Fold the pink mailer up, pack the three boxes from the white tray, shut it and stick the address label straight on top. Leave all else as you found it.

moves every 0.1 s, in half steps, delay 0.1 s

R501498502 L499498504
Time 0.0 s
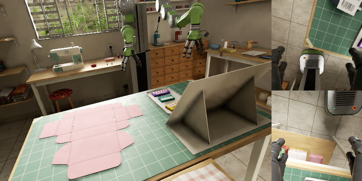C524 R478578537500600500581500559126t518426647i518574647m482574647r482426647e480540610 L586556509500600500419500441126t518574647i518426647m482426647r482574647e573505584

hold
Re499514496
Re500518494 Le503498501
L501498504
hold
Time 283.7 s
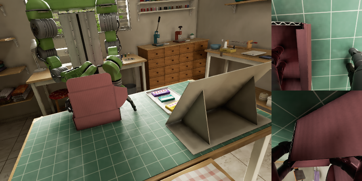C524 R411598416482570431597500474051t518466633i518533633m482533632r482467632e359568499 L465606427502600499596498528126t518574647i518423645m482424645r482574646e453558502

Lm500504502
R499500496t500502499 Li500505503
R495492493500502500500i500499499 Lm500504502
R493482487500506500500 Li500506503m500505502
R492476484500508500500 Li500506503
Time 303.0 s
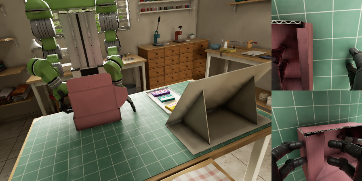C524 R413590420540591512587458526042t518469632i518528631m482528630r482470631e362557481 L464606427500600499596501528126t519574646i518426647m482426647r482574646e453558502

R516498503497500510500t500507497r500504499 Lm500503501
R516498503498500505500r500505498 Li500511504
R518500504t501509496r500506498
Rt501510496r500507498 Li500510504m500501500
Rt501512496r500509498 Li500509504
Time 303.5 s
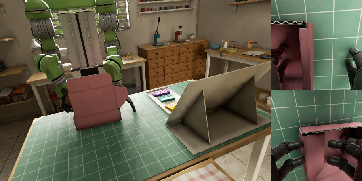C524 R414590420533594509590466527045t518467632i518528631m482528630r482468632e364555481 L464606427500600499596500528126t519574646i518428647m482428647r482574646e453558502

Rt500512496
Rt500512496r500509498 Li500508503m500499500
R509498501t500512495r500509497
R504496501501500502500t500513495r500510497 Li500508503m500498500
R497492499 Li500507503
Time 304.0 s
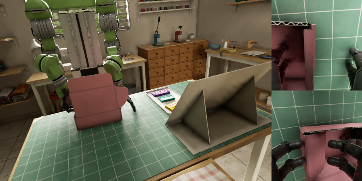C524 R414590421533594509590466527042t519469631i518528631m482528630r482470631e364556481 L464606427500600499596500528126t519574646i518428647m482428647r482574646e453558502

R502490499499502504500
R506490500496502508500 Lm500498499
R509490501497500510500
R510498503497500510500t500501499r500502499 Lm500499500
R507502502498500507500t500493503r500496501
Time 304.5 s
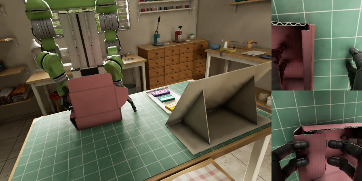C524 R414589421528596508592471527031t519481627i518528631m482528630r482478629e365554481 L465606427500600499596500528126t519574646i518426647m482426646r482574646e453558502

R506504500499500504500t500492504r500494502
R504508499t500494503
R504510501501500502500r500497501
R504510501
R506512500 Lm500501500
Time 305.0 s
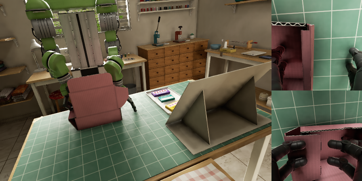C524 R416590421523597507593476527039t519473631i518528631m482528630r482473630e366554480 L465606427500600499596500528126t519574646i518425646m482425647r482574646e453558502

R504512501
hold
hold
Li500510503
R497508499501500496500
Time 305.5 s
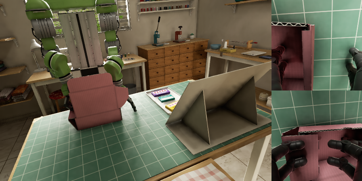C524 R417590421522597506594477527041t519471631i518528631m482528630r482473630e367554480 L465606427500600499596500528126t519574646i518426647m482426646r482574646e453558502

R493496498502500489500t499502500 Li500510504
R485484495506500481500
R469482490508500474500 Lm500501501
R452488485508500469500
R438500482509500467500t501499500
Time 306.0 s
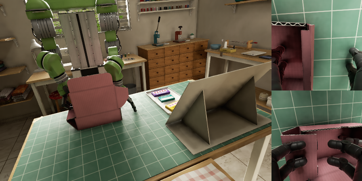C524 R414588421533594509590466526039t518473631i518528631m482528630r482473630e364555480 L465606427500600499596501528126t519574646i518425646m482425646r482574646e453558502

R436514481510500469500
R454526485507500478500
R480532492504500488500
R509524501e498508507
R528512507e505502507
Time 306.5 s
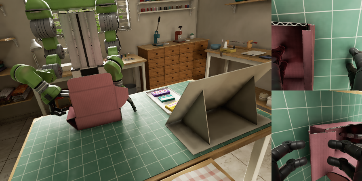C524 R403590417553584515580445523040t519472631i518528631m482528630r482473630e357558481 L464606427500600499596500528126t519574646i518426647m482426647r482574646e453558502

R538506510500500500500
R539504509 Li500510503
R538500510
R531500508499500503500 Lm500501500
R521504505497500514500
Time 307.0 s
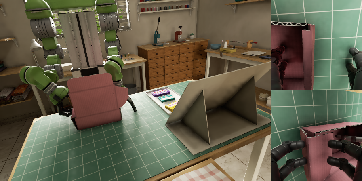C524 R411593420553583516580444523040t519472631i518528631m482528630r482472630e359559482 L464606427500600499596500528126t519574646i518426647m482426647r482574646e453558502

R511510502492500526500
R509512501491500533500
R509512501489500536500t499502500
R507514502490500538500
R504516501490500538500 Li500509504
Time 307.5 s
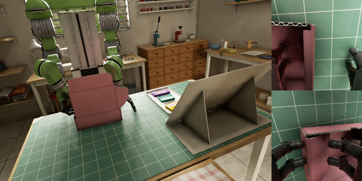C524 R414595421536593510589463526041t519471631i518528631m482528630r482471630e363557482 L464606427500600499596500528126t519574646i518427646m482427647r482574646e453558502

R504522499489500536500r500502501 Lm500499500
R504524499491500533500t500502500 Li500509504
R502518499495500521500t500502500
hold
R500506500t500503500r500503499 Lm500501500
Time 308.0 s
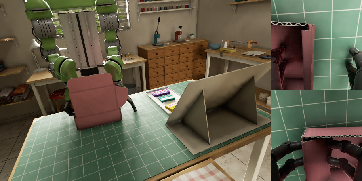C524 R414599420504600501596495528041t518471631i518528631m482528630r482471631e369555481 L465606427500600499596500528126t519574646i518426647m482425646r482574646e453558502

hold
Rt501503500r500503499
R501506502501500502500r500503499
R503514501499500504500
R503524501498500507500
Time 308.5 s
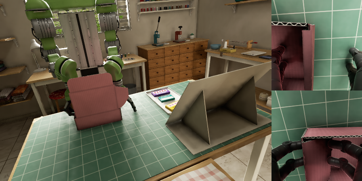C524 R414600420504600501596496528040t519472631i518528631m482528630r482472631e369555481 L464606427500600499596500528126t519574646i518426647m482426646r482574646e453558502

R503526501i500499499
R503524501 Li500509503
R503518501r500504499
R503514501 Lm500500501
hold
